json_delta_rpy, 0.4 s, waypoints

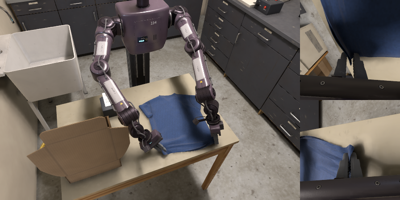R 723 -123 821, 32 58 -74, 11 -80 -58, 3. L 766 164 821, 42 12 -90, -84 44 -33, 12. Base. Camera 1176 -356 1759, -63 23 -74, 33 94 0

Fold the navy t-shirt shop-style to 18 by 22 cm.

{"right": {"position": {"x": 0.2, "y": 0.0, "z": -0.2}, "grip": 0.05}, "left": {"position": {"x": -0.8, "y": -1.0, "z": -1.1}, "rotation": {"roll": 0.1, "pitch": -0.1, "yaw": 0.0}, "grip": 0.33}, "base": {"forward": -0.1, "left": -0.2, "turn_left": 0.0}}
